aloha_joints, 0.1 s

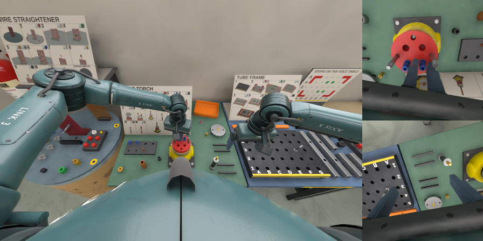R joints 69 65 -81 129 -103 88 -116, 342 -242 221, 1 0 -100, 1 100 0, 104. L joints 88 13 -112 91 -93 68 -117, 431 13 150, 0 0 -100, 26 96 0, 18. Torso joints 498. Base. Head 0 49. Camera 107 0 644, 66 0 -75, 0 -100 0
[1.527, 0.230, -1.950, 1.582, -1.624, 1.179, -2.035, 0.16, 1.206, 1.136, -1.405, 2.257, -1.803, 1.536, -2.024, 0.94, 0.498, 0.000, 0.000, 0.000, -0.001, 0.850]

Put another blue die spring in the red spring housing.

[1.550, 0.238, -1.936, 1.600, -1.607, 1.198, -2.033, 0.16, 1.206, 1.136, -1.406, 2.258, -1.803, 1.536, -2.024, 0.94, 0.498, 0.000, 0.000, 0.000, -0.002, 0.849]
